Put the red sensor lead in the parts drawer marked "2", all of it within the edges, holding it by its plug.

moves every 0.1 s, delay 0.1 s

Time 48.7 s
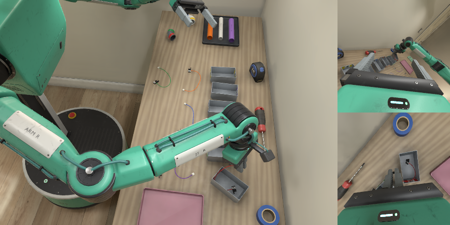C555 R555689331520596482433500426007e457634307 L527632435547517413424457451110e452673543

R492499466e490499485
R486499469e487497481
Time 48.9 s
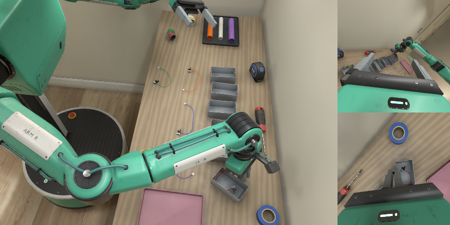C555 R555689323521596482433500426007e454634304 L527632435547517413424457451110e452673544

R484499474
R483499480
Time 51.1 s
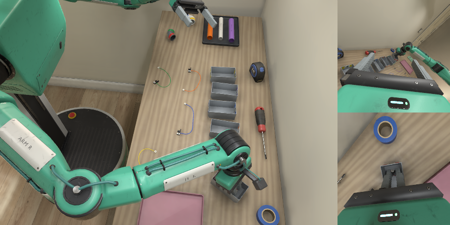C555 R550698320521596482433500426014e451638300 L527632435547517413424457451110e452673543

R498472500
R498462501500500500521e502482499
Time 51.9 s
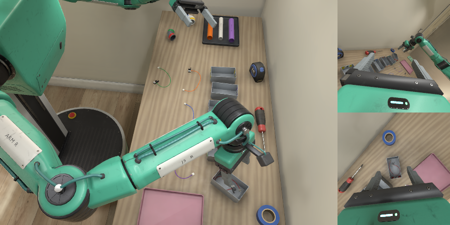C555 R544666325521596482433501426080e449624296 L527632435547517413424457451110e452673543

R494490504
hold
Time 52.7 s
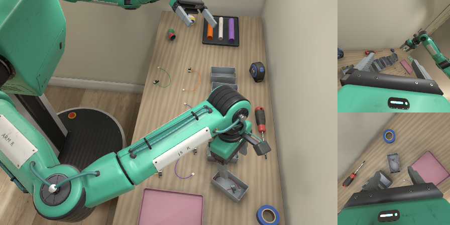C555 R543663326521596482433501426080e449623295 L527632435547517413424457451110e452673543

hold
hold
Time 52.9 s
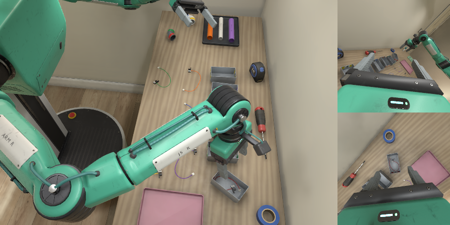C555 R543663326521596482433501426080e449623295 L527632435547517413424457451110e452673543

hold
hold
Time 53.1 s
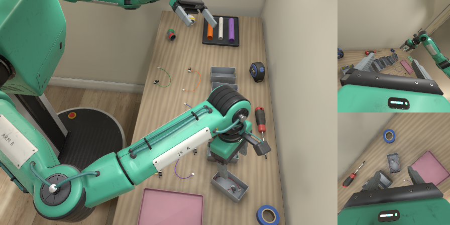C555 R543663326521596482433501426080e449623295 L527632435547517413424457451110e452673543

hold
hold
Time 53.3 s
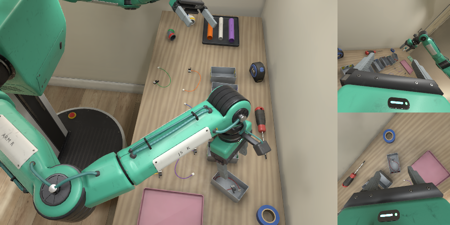C555 R543663326521596482433501426080e449623295 L527632435547517413424457451110e452673543

hold
hold
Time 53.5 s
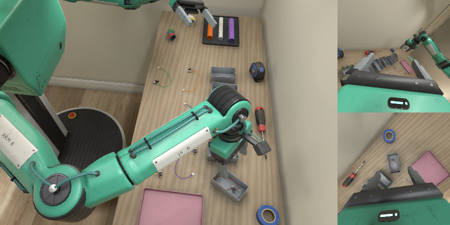C555 R543663326521596482433501426080e449623295 L527632435547517413424457450110e452673543

hold
hold
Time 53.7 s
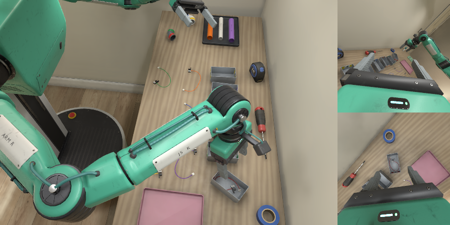C555 R543663326521596482433501426080e449623295 L527632435547517413424457450110e452673543

hold
hold
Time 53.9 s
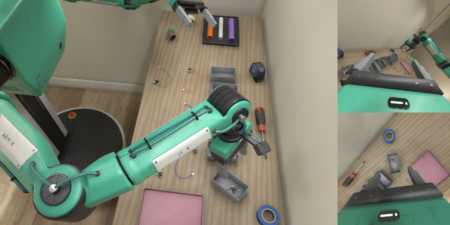C555 R543663326521596482433501426080e449623295 L527632435547517413424457450110e452673543

done
